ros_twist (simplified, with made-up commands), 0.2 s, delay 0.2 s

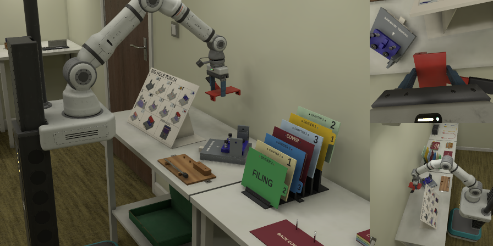R 682 -7 221, 6 0 -100, -6 100 0, 75. Base. Camera -389 -1879 850, 41 85 -34, 90 -43 0

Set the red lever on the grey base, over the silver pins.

twist: {linear: {x: -0.056, y: -0.227, z: -0.035}, angular: {x: -0.04, y: 0.03, z: 0.68}}
gripper: {position: 0.064}
cmd_vel: {linear: {x: 0.000, y: 0.000}, angular: {z: 0.00}}
